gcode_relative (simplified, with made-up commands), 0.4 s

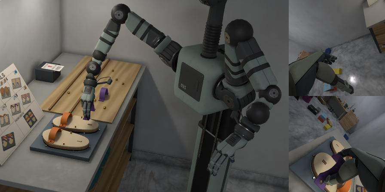R 425 -340 108, 0 0 -100, 69 72 0, 63, tips 13 1 104, 20 76 105, 5 76 106, -8 36 47. L 327 415 297, -1 -1 -100, -100 -1 1, 81, tips 13 10 103, 18 -89 104, 3 -90 105, -11 -90 102. Base. Camera 1121 1049 1051, -52 -71 -48, -83 54 9

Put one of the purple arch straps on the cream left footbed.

T1 G91 G1 X94.6 Y55.8 Z-1.7 A0.0 B0.0 C0.0 S48.1
T2 G91 G1 X0.2 Y0.4 Z-0.2
